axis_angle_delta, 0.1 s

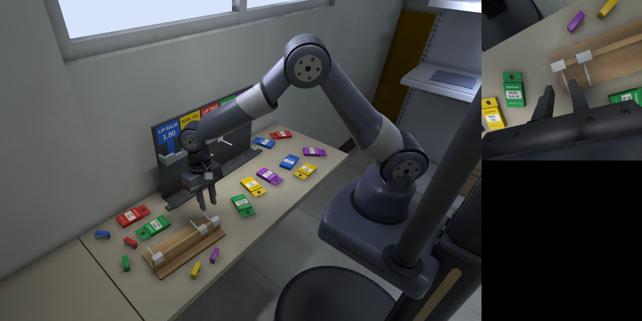R 443 337 103, -19 1 -98, 13 99 -2, 28. Base. Camera -53 747 737, 54 -60 -59, -73 -68 2

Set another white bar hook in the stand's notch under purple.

position: -0.1 0.3 -1.2; rotation: 0.21 0.07 0.97 2.8
base: 0.0 0.0 0.0
